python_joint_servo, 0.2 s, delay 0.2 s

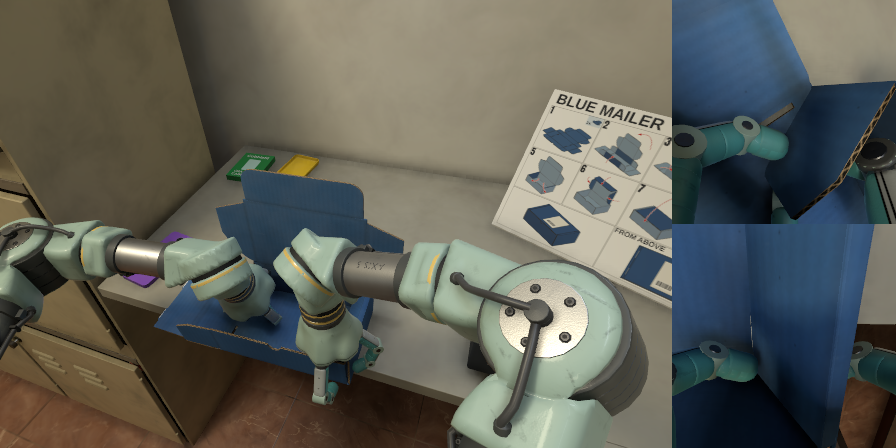R joints 122 18 -120 105 -89 84 -13, 453 -84 20, 1 -9 -100, -46 -88 7, 41, tips 0 -28 133, 26 16 133, -24 14 133. L joints 97 26 -91 110 -148 112 51, 548 102 5, 44 10 -89, 89 7 45, 1, tips 0 6 132, 15 3 130, -5 -2 132. Torso joints 133. Base. Camera 136 -226 615, 71 29 -64, 34 -94 -5
right.servo_j([2.138, 0.311, -2.096, 1.837, -1.557, 1.465, -0.219])
right.gripper.move(0.041)
right.move_thumb(0.000, -0.028, 0.133)
right.move_index(0.026, 0.016, 0.133)
right.move_middle(-0.024, 0.014, 0.133)
left.servo_j([1.685, 0.460, -1.594, 1.912, -2.577, 1.961, 0.894])
left.gripper.move(0.001)
left.move_thumb(0.000, 0.006, 0.132)
left.move_index(0.015, 0.003, 0.130)
left.move_middle(-0.005, -0.002, 0.132)
torso.move(0.133)
base.move(0.000, 0.000, 0.000)

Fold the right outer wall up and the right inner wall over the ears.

right.servo_j([2.103, 0.350, -2.097, 1.853, -1.572, 1.421, -0.211])
right.gripper.move(0.038)
right.move_thumb(0.000, -0.033, 0.134)
right.move_index(0.026, 0.015, 0.133)
right.move_middle(-0.016, 0.009, 0.133)
left.servo_j([1.665, 0.446, -1.636, 1.913, -2.604, 1.965, 0.907])
left.gripper.move(0.013)
left.move_thumb(0.000, -0.013, 0.117)
left.move_index(-0.010, 0.006, 0.112)
left.move_middle(0.016, 0.009, 0.109)
